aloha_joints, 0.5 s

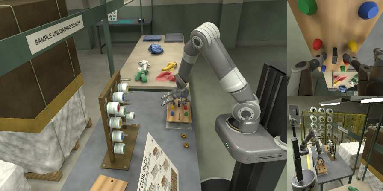R joints 26 30 -37 127 13 11 -62, 259 -472 100, -5 -40 -91, 98 -21 4, 48, tips 0 -37 176, 30 117 163, 0 35 179, -30 119 162. Torso joints 761. Base. Camera 591 766 902, -5 -87 -50, -99 9 -5
[0.457, 0.525, -0.654, 2.220, 0.227, 0.192, -1.085, 0.32, 0.000, -0.037, 0.176, 0.030, 0.117, 0.163, 0.000, 0.035, 0.179, -0.030, 0.119, 0.162, 0.761, 0.000, 0.000, 0.000]

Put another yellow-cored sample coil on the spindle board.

[0.440, 0.513, -0.674, 2.220, 0.214, 0.210, -1.085, 0.32, 0.000, -0.037, 0.176, 0.030, 0.125, 0.157, 0.000, 0.036, 0.178, -0.030, 0.125, 0.157, 0.761, 0.000, 0.000, 0.000]
